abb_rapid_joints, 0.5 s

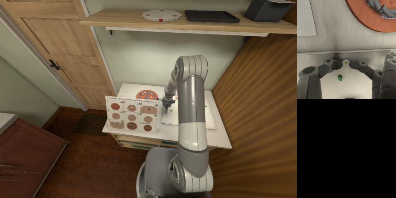R joints -9 43 -4 110 -3 26 2, 589 46 874, 9 -1 -100, 99 -10 9, 17, tips 0 -23 158, 30 119 162, 0 17 160, -30 123 158. Torso joints 839. Base. Camera 16 164 1702, 63 6 -77, 10 -100 0
MoveAbsJ [-8.7,42.8,-3.8,110.1,-3.0,25.5,2.0], vmax, fine, tool0;
g_MoveTo 16.7;
Set_thumb [0.0,-22.5,157.6];
Set_index [30.3,118.8,162.1];
Set_middle [0.0,17.4,160.0];
Set_ring [-30.3,123.4,158.2];
Set_torso [838.5];
Set_base [0.0,0.0,0.0];

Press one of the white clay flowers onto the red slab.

MoveAbsJ [-8.7,42.9,-3.7,110.1,-3.0,25.5,2.0], vmax, fine, tool0;
g_MoveTo 1.3;
Set_thumb [0.0,-18.5,156.9];
Set_index [30.3,111.6,167.4];
Set_middle [0.0,13.4,157.9];
Set_ring [-30.3,112.8,167.3];
